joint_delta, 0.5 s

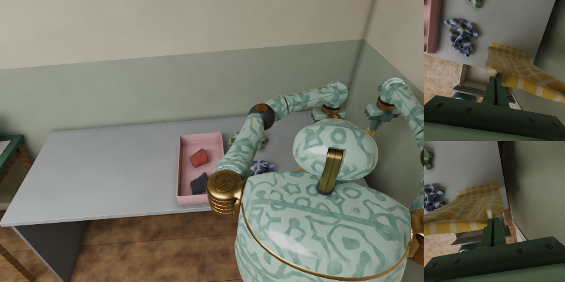R joints 89 20 -66 53 111 -118 46, 633 -200 386, 16 5 -99, 38 -92 1, 2. L joints 101 -1 -91 57 123 -112 117, 560 -5 387, 16 6 -98, 39 -92 0, 2. Torso joints 440. Base. Camera -453 70 1179, 70 28 -66, 32 -94 -7

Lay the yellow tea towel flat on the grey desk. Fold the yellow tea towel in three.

R480477522456470506471498 L472489511469480501481500 T556
